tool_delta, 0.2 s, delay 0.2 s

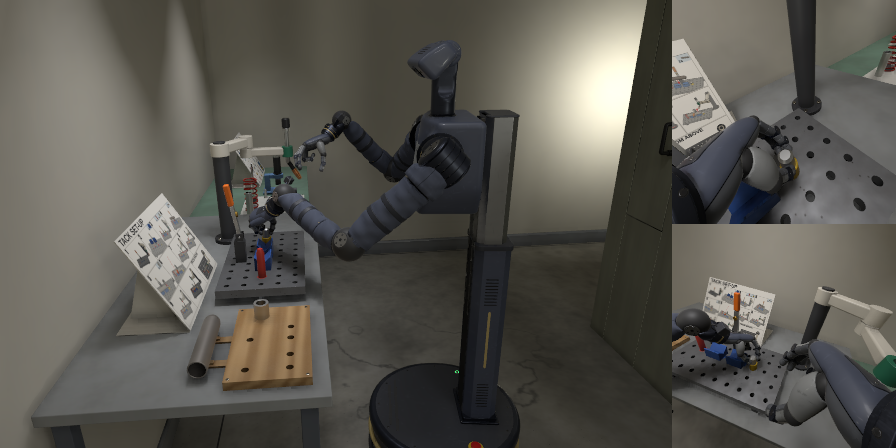R -103 409 1740, -9 87 -48, -99 -14 -8, 62, tips 15 8 124, 24 85 125, 6 85 125, -10 40 66, -21 39 60. L -259 595 1584, 6 90 44, 97 5 -24, 17, tips 14 -31 124, 23 -63 125, 7 -64 125, -10 -43 56, -22 -42 51. Base. Camera 1495, -1 34 94, 100 3 0

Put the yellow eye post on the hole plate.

R500500500500500500501t500499500i500500500m500500500r500500501l500500499 L499500501500500500503t500502500i500497500m500497500r500501500l501500500 B500500500
